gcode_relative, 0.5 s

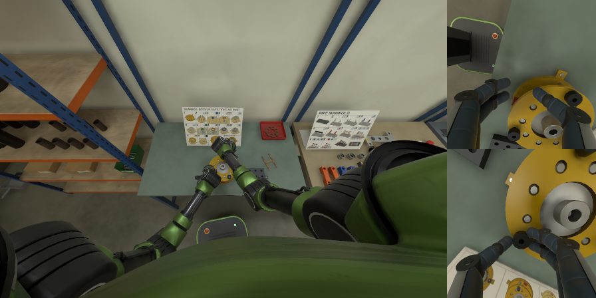R 551 -135 905, 0 0 -100, -44 90 0, 22, tips 0 -22 146, 12 16 148, -12 17 147. L 406 9 919, 0 0 -100, 100 8 0, 34, tips 0 26 145, 12 -25 147, -12 -26 146. Base. Head -11 60. Camera 99 -12 1828, 49 -9 -87, -19 -98 0

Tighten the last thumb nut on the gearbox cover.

T1 G91 G1 X0.3 Y0.5 Z0.1 A0.3 B0.2 C-32.9 S1.4
T1 M100 (thumb) 0.0 34.7 -20.5
T1 M100 (index) 0.0 -25.4 -14.6
T1 M100 (middle) 0.0 -25.5 -14.0
T2 G91 G1 X0.0 Y-0.4 Z0.0 A0.0 B0.0 C0.0 S34.1
